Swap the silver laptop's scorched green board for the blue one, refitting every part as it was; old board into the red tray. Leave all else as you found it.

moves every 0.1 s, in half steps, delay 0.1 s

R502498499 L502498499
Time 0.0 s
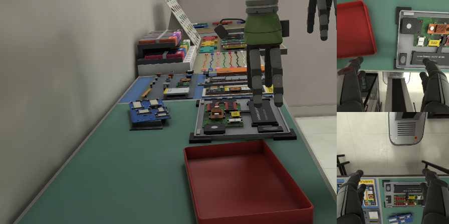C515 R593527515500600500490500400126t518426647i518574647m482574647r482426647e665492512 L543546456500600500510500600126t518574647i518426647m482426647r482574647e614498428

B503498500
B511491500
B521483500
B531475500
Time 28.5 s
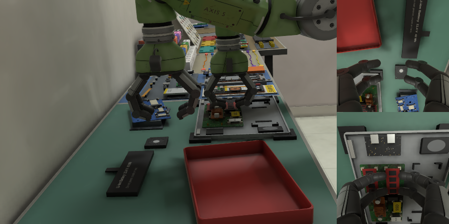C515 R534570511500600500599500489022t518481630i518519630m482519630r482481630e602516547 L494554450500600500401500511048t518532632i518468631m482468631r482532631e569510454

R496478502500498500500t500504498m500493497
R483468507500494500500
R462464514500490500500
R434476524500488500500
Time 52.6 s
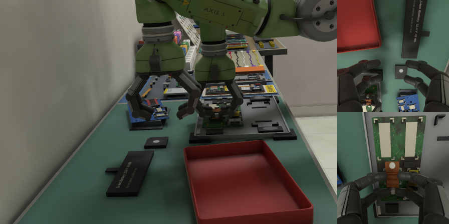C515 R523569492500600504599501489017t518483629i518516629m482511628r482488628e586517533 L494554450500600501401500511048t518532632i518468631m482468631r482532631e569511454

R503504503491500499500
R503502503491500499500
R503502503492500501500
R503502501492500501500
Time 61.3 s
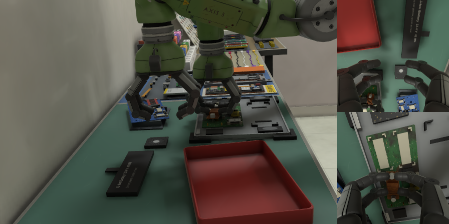C515 R523569497501600505596500471007t519487627i518510627m482516628r482483629e586517535 L494554450500600501401500511048t518532632i518468631m482468631r482532631e569511454

R501498502508500499500
R503500501508500499500
R503500501508500499500
R503500501507500497500
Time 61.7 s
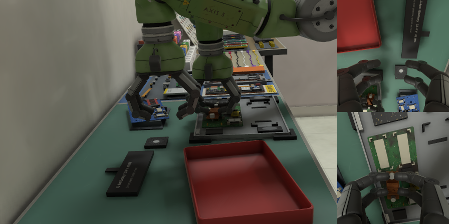C515 R523568497503599510596500471007t519487627i518510627m482516628r482483629e585516534 L494554450500600501401500511048t518532632i518468631m482468631r482532631e569511454

R503500501506500498500
R503500501506500499500
R503500501506500499500
R501500502
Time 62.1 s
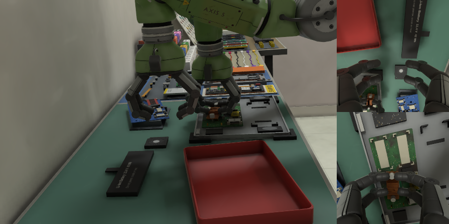C515 R523568497504599514596500471007t519487627i518510627m482516628r482483629e584514532 L494554450500600501401500511048t518532632i518468631m482468631r482532631e569511454

R501500502504500498500i500483487m500478487r500523486
R501498502506500498500
hold
R503498503504500500500
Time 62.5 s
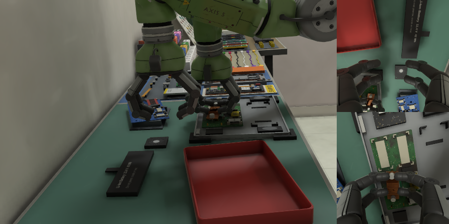C515 R522568497505598517596500471007t519487627i518510627m482516629r482483629e582513531 L494554450500600501401500511048t518532632i518468631m482468631r482532631e569511454

hold
R503500501
hold
hold
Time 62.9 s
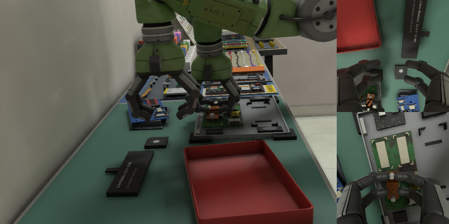C515 R523567497505598518596500471007t519487627i518510627m482516629r482483629e582513530 L494554450500600501401500511048t518532632i518468631m482468631r482532631e569511454

hold
R501498502
R501496502
hold
R503496501500498500500
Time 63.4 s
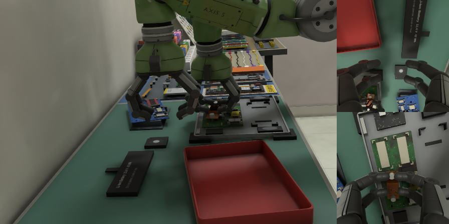C515 R522567497505598519596500471007t519487627i518510627m482516629r482483629e582512530 L494554450500600501401500511048t518532632i518468631m482468631r482532631e569511454

R503496501500496500500
R502496499500492500500
R499498498500488500500
R498498496500484500500
